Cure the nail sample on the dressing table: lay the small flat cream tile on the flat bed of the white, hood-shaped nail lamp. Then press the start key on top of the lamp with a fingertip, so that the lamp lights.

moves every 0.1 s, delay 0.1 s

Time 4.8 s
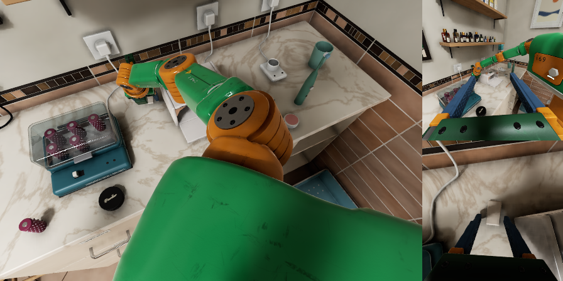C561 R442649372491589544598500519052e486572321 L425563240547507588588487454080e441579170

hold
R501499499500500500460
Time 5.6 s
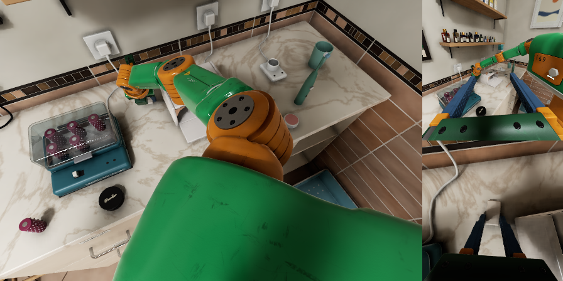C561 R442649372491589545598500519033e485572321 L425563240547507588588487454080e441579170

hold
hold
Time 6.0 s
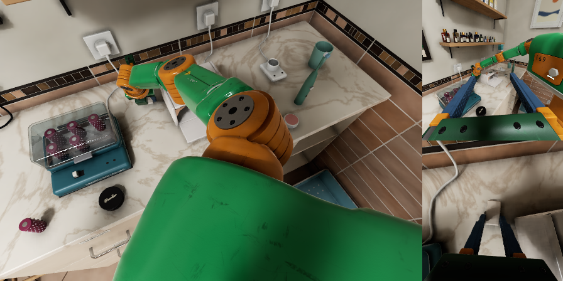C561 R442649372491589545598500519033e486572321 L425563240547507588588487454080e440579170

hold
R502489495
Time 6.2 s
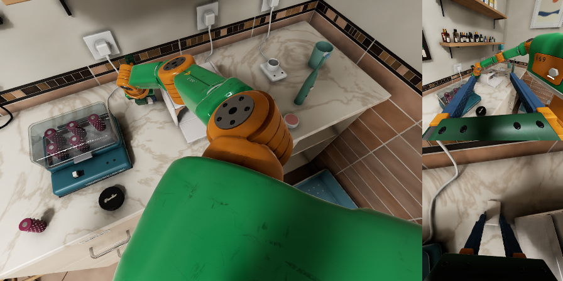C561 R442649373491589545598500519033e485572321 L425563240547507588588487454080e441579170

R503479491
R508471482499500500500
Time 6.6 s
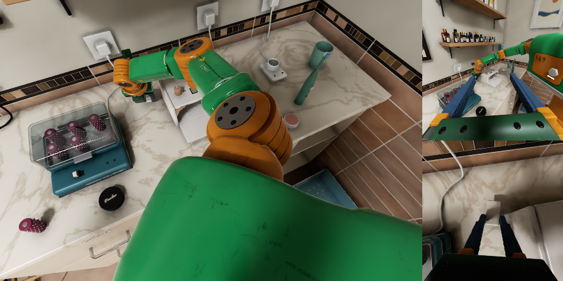C561 R444640367490589545598501520033e493568326 L425563240547507588588487454080e441579169

R519487454499497499500
R521496451499496499500
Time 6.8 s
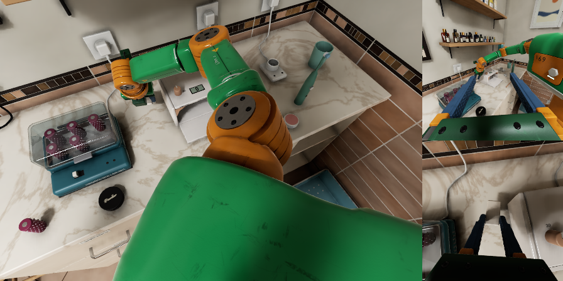C561 R447635358489589545598501522033e499564329 L425563240547507588588487454080e440579170

R521499451499496499500
R522499451499496498500
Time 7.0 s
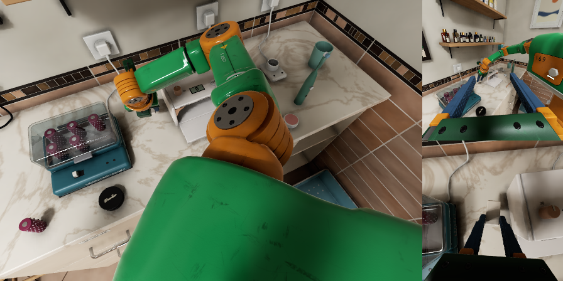C561 R452634346487588545597501526033e506563331 L425563241547507588588487454080e440579170

R524499453499496498500
R531500458499495499500
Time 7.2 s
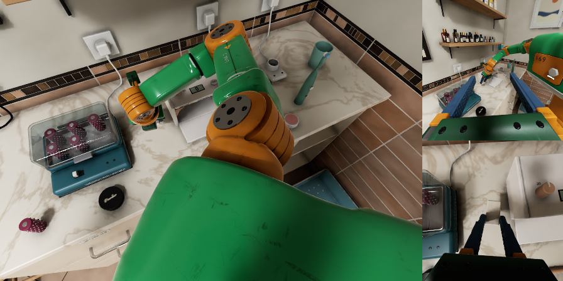C561 R456634338487589545596500528033e507563331 L425563241547507588588487454080e440579170

R539501467499495499500
R546502485499495499500
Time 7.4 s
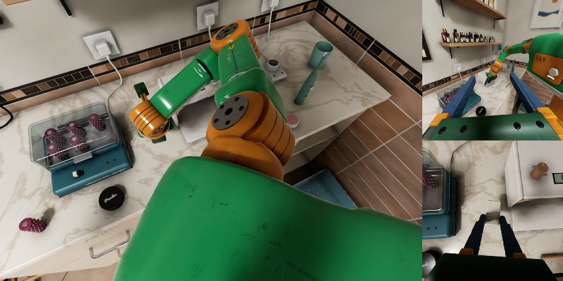C561 R463634330484588544595501532033e510563331 L425563241547507588588487454080e440579170

R549503503499495499500
R545502514499495499500
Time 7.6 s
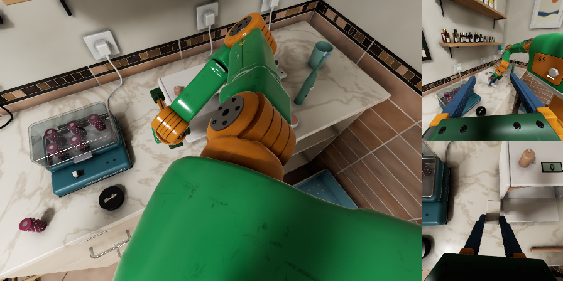C561 R475634329482589542593501537033e520556331 L425563241547507588588487454080e440579170

R538501519500496499500
R531500520501497499500e527478491
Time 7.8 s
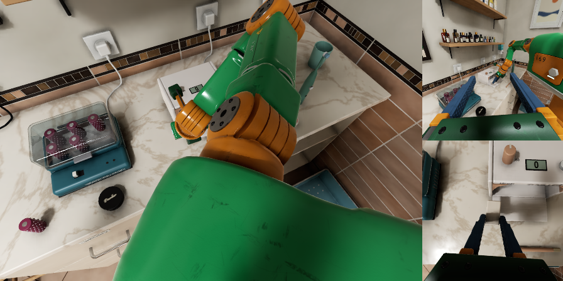C561 R481634332481589541592501540033e524552331 L425563241547507588588487454080e440579170

R522500514e531495486 Le500500500
R515500508e529506486
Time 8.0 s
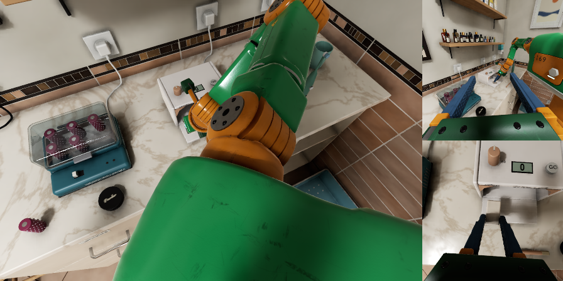C561 R487634336481589542591500541033e530547329 L425563241547507588588487454080e440579170

R512501506500499500500e523505488
R512501506e518501489
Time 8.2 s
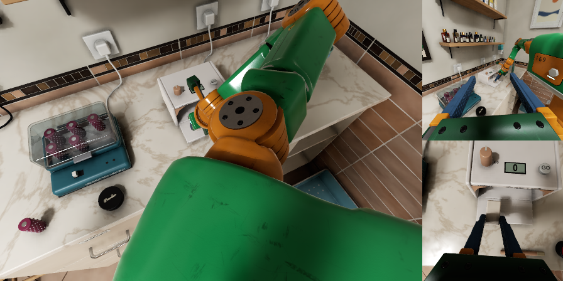C561 R490634338481589541591500541033e537547326 L425563241547507588588487454080e440578170

R513500507500499500500e512495491
R513500508500499500500e510494492
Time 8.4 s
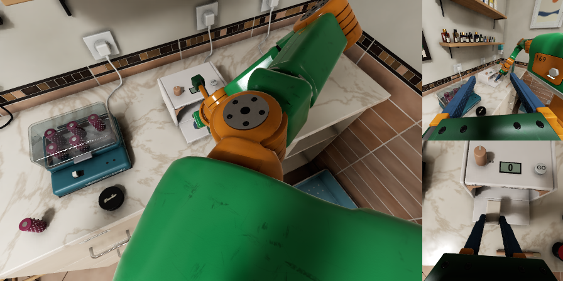C561 R493635340480589541590500543033e542547322 L425563241547507588588487454080e440579170

R514501508500498500500
R513500507
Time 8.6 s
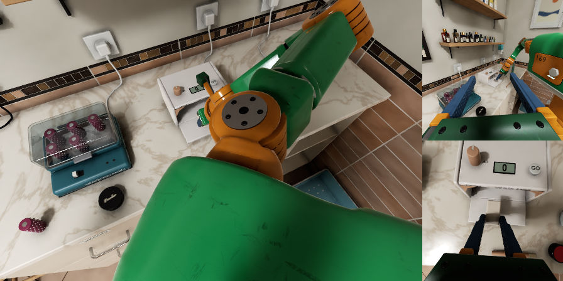C561 R496635342480589540590501544033e544546320 L425563241547507588588487454080e440579170

R507499504
hold
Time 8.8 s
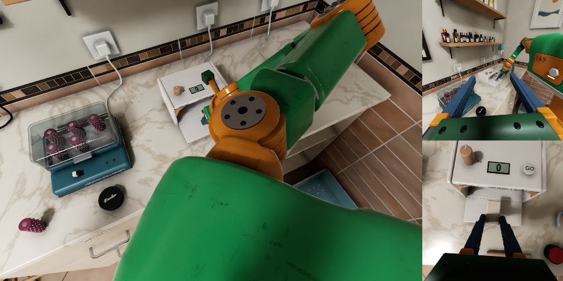C561 R498635343480589540590501544033e545545319 L425563241547507588588487454080e440579170

R500500499
hold
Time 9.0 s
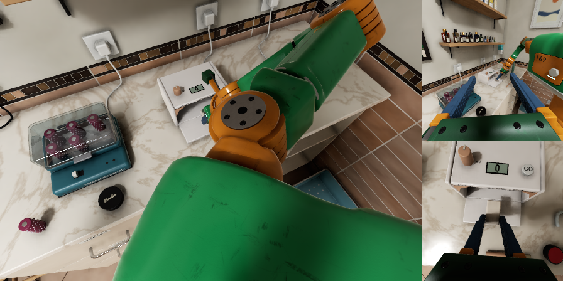C561 R498635343480589540590500544033e545545319 L425563241547507588588487454080e440579170

R499502503
R495507513
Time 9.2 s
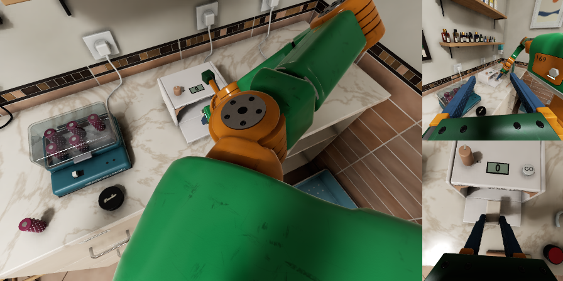C561 R498635343480589540590500544033e545545319 L425563241547507588588487454080e440579170

R489511524
R485515532
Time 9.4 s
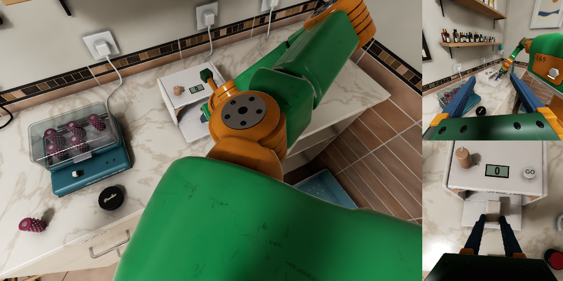C561 R496637347480589540590500544033e543546321 L425563241547507588588487454080e440579170

R485516533501500500500
R488514527
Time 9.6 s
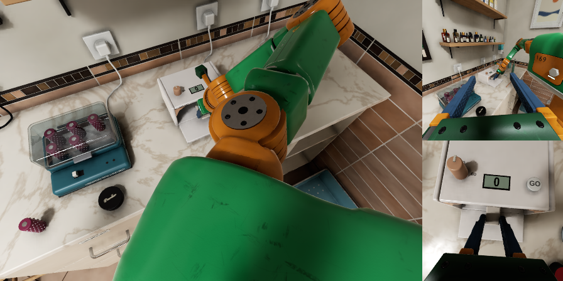C561 R492641354480590540590500544033e538548325 L425563241547507588588487454080e440579170

R492511517
R497511508
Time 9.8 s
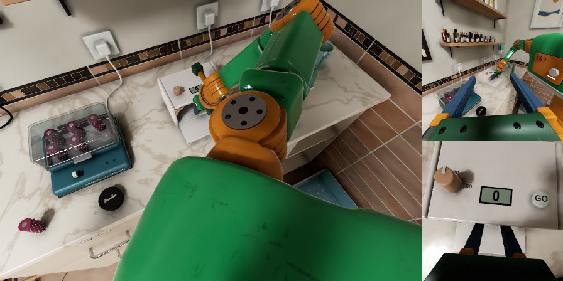C561 R490644359480589540590500544033e533550327 L425563241547507588588487454080e440579169

R499509503
R500504500
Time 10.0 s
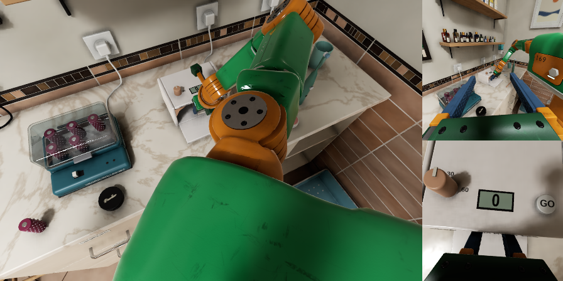C561 R489647361480589541590500544033e530551329 L425563241547507588588487454080e440579170

hold
hold
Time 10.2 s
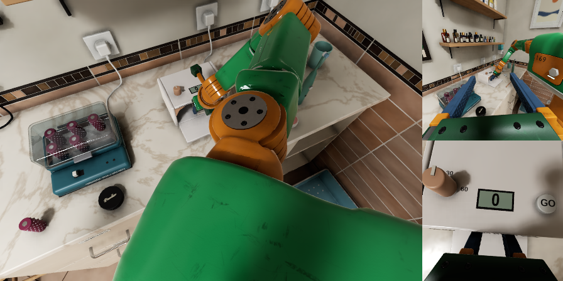C561 R489647361480589541590500544033e529552330 L425563241547507588588487454080e440579170

R500501499
R500501499500500500517
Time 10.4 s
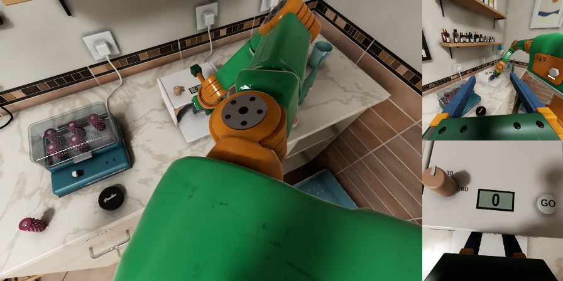C561 R489647361480589541590500544033e529552329 L425563241547507588588487454080e440579170

R500500500
hold
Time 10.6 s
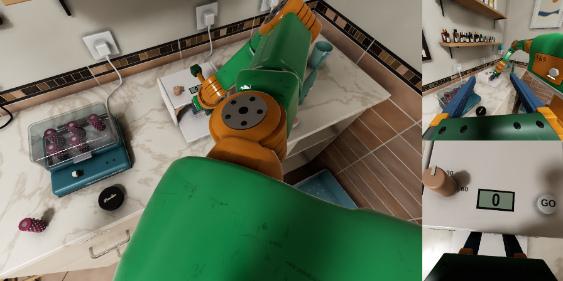C561 R489647361480589541590500544045e529552329 L425563241547507588588487454080e440579170

hold
R502498497
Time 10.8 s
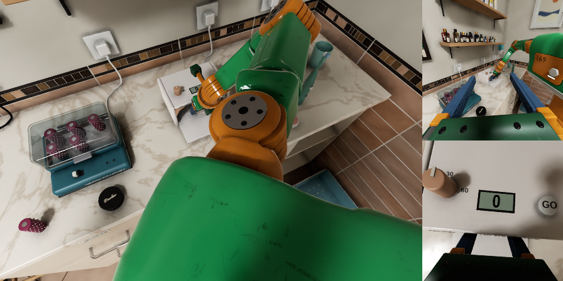C561 R489647361480589541590500544050e529552329 L425563241547507588588487454080e440579170

R503489494
R505478489
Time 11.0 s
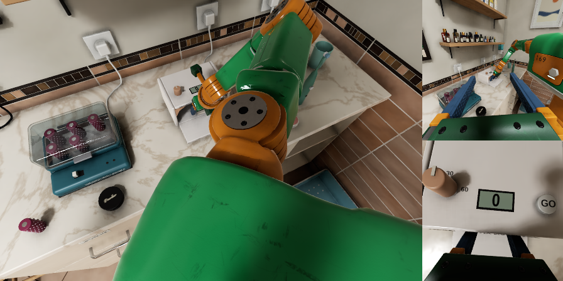C561 R490646360480589541590500544050e530551329 L425563241547507588588487454080e440579170

R508467484499502500500
R510459480499504500460
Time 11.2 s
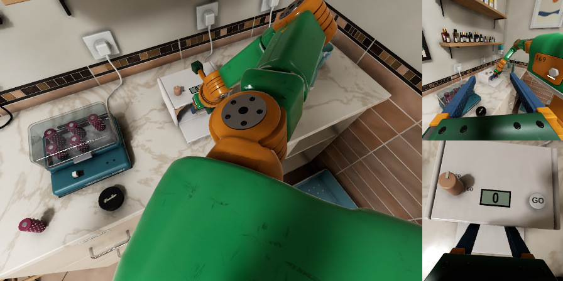C561 R491640358480589541590500544050e534550327 L425563241547507588588487454080e440579170

R512454478498507499460
R513455482496511499460
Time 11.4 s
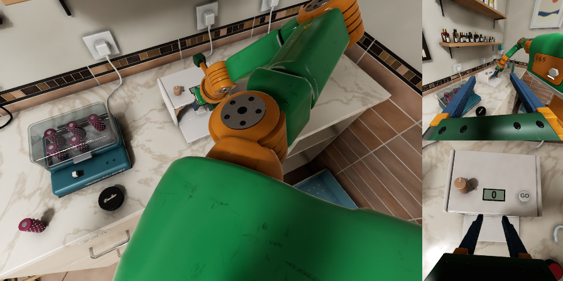C561 R493631353482589541592500540033e541546323 L425563241547507588588487454080e440579170

R514463499495513499478
R513475516496513498500
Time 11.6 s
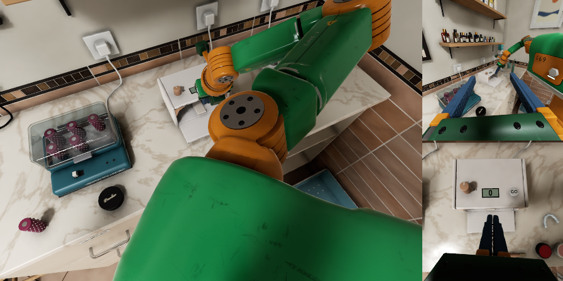C561 R496621351486591539595501532000e546542318 L425563241547507588588487454080e440579170

R509487522497510499500
R506495519498506499500
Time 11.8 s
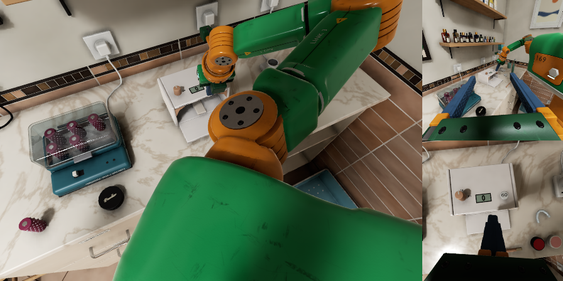C561 R498616356491592537598500522000e547540317 L425563241547507588588487454080e440579170

R504498510499503500500
hold
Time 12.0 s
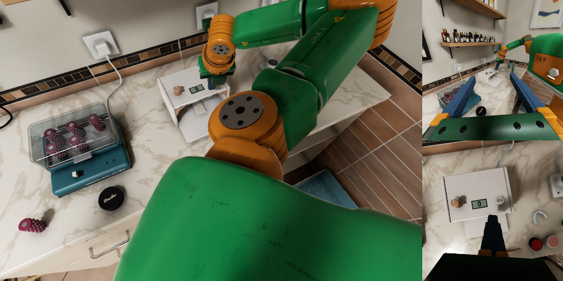C561 R499616359493593536598500520000e546540317 L425563241547507588588487454080e440579170

R501499499
hold
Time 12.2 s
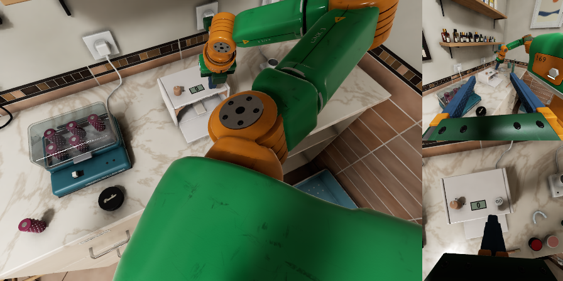C561 R499616359492593536598501519000e546540317 L425563241547507588588487454080e440579170

R500500501
R502500510
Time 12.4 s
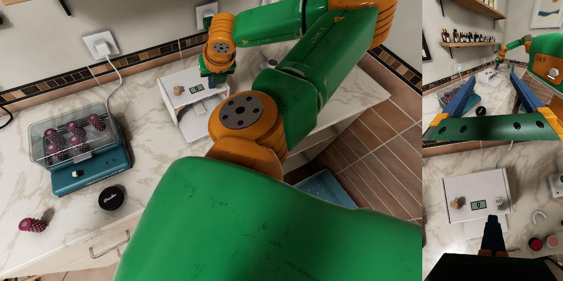C561 R499616359492593537598501519000e546540318 L425563241547507588588487454080e440579170

R503502520
R503504530
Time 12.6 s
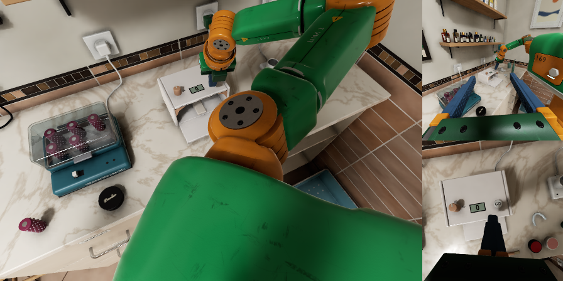C561 R499616363492593536598501519000e545540318 L425563241547507588588487454080e440579170

R504507533
R503512522
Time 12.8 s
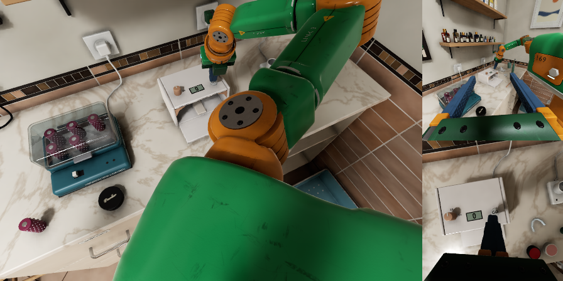C561 R500617369492593536598501519000e543541320 L425563241547507588588487454080e440579170

R502516509
R501514501
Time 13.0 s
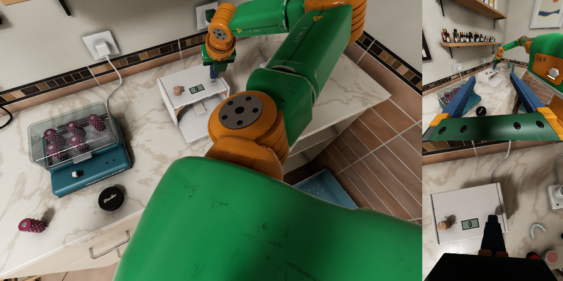C561 R500621373492593536598501519000e541542322 L425563241547507588588487454080e440579169

R501510498
R501505498
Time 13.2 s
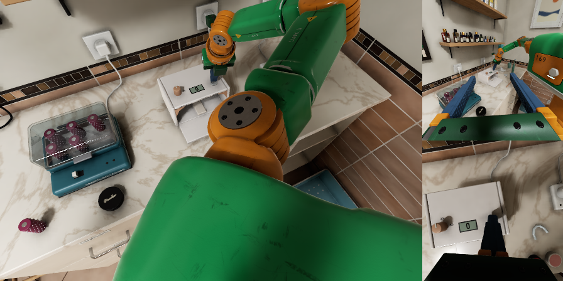C561 R500624374492593536598501519000e539543323 L425563240547507588588487454080e440579170

R501503499
R501503499500500499500
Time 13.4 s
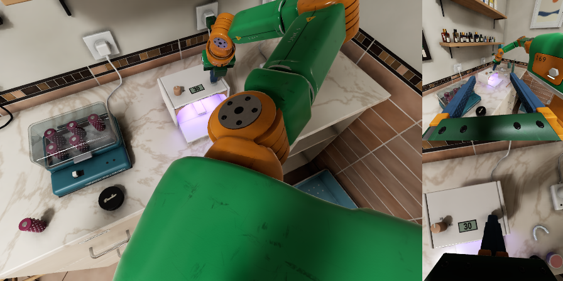C561 R500624374492593537598501519000e539543324 L425563241547507588588487454080e440579170

hold
hold
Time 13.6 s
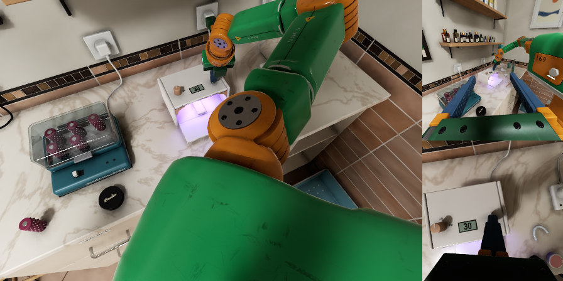C561 R500624374493592538598500519000e539543324 L425563241547507588588487454080e440579170

R501490499
R502478496499500500540
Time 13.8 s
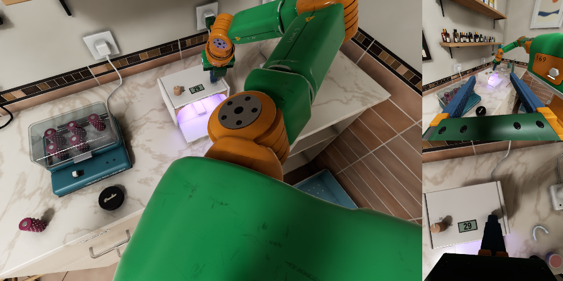C561 R500623374493593537598500519000e539543324 L425563241547507588588487454080e440579170

R504471482499500500540
R506469466498500500540e520489481
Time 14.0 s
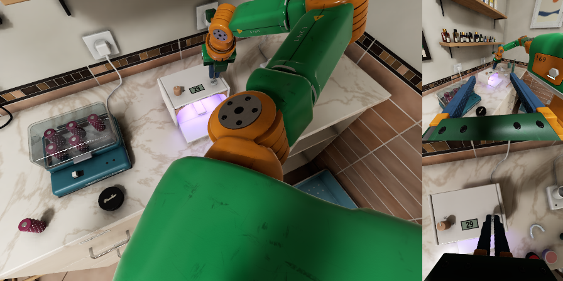C561 R501616370493593536598500519028e543540320 L425563241547507588588487454080e440579169

R509472455498500500540e522489476
R509478452498500500534e521489474
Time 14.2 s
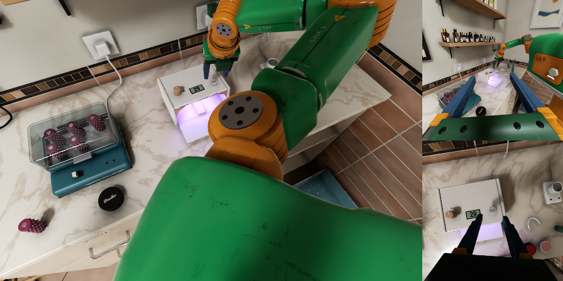C561 R502611364493593536598500519057e546539318 L425563240547507588588487454080e440579169

R508485460498500499500e515491479
R506490470497500499500
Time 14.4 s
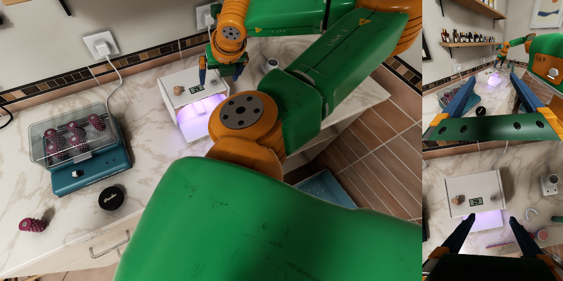C561 R504607355493593536598500519080e550537312 L425563241547507588588487454080e440579170

R503495484
hold
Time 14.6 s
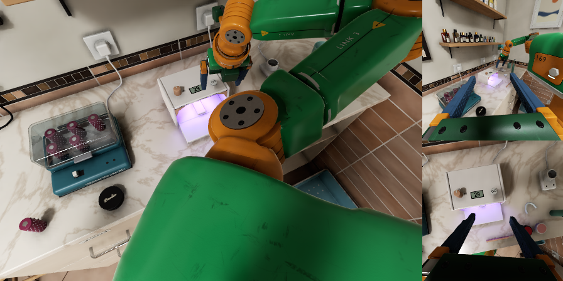C561 R505605350493594535598500519080e553535309 L425563241547507588588487454080e440579170

R501500498
hold
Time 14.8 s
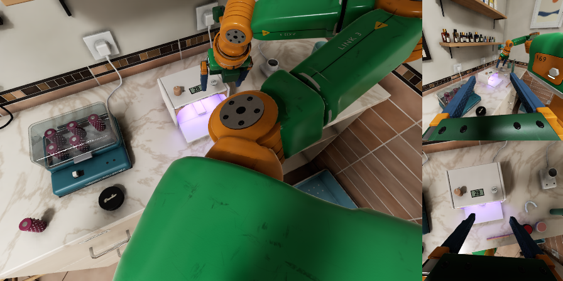C561 R505605349494594534598500519080e553535308 L425563241547507588588487454080e440579170

hold
hold
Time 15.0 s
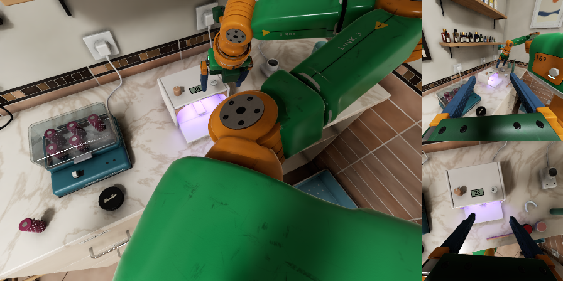C561 R505605349494594533598500519080e553535308 L425563241547507588588487454080e440579170

hold
hold
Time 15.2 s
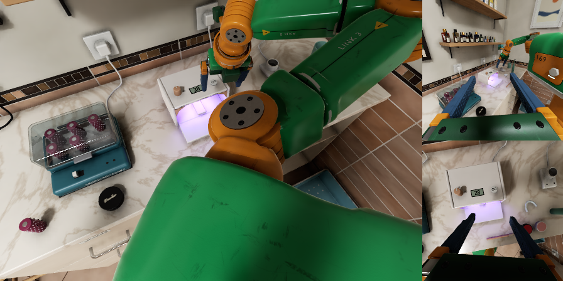C561 R505605349494594533598500519080e553535308 L425563241547507588588487454080e440579170

hold
hold
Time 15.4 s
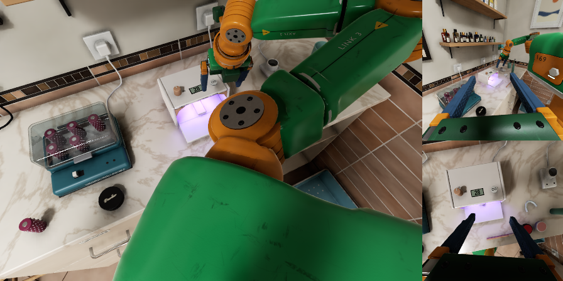C561 R505605349494594533598500519080e553535308 L425563241547507588588487454080e440579170

hold
hold
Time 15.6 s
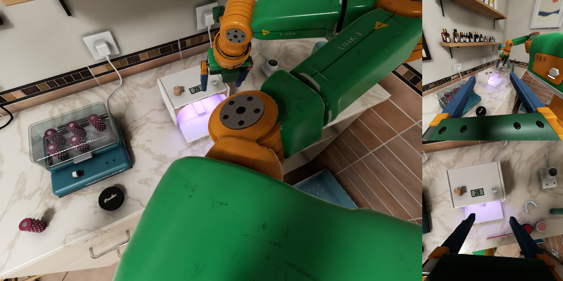C561 R505605349494594533598500519080e553535308 L425563241547507588588487454080e440579170

hold
hold
